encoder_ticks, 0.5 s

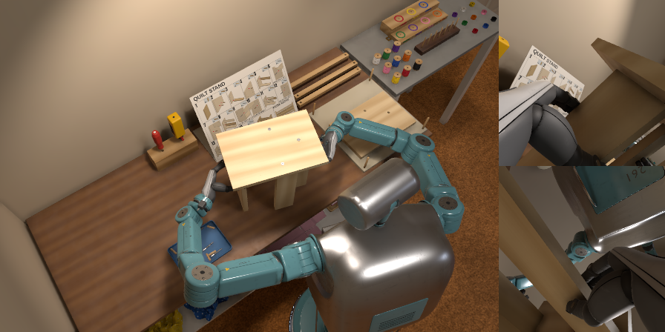R joints 84 21 -71 84 -11 69 -6, 439 91 1088, -1 96 27, -100 0 -5, 11, tips 16 33 124, 21 59 125, 6 60 125. L joints 34 111 -45 113 37 52 141, 439 326 1093, 0 -100 -1, -100 0 -4, 84, tips 12 1 124, 19 -98 126, 3 -98 126. Torso joints 208. Base. Camera -288 485 2397, 49 -13 -86, -29 -96 -2
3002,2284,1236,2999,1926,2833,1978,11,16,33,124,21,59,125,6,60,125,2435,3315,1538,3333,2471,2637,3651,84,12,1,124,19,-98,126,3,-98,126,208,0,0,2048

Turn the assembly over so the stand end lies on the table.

3091,2246,1240,2881,1836,2958,1864,0,20,71,103,19,31,111,5,44,117,2522,3212,1496,3317,2522,2649,3407,69,19,-48,117,20,-67,128,4,-81,125,208,0,0,2048
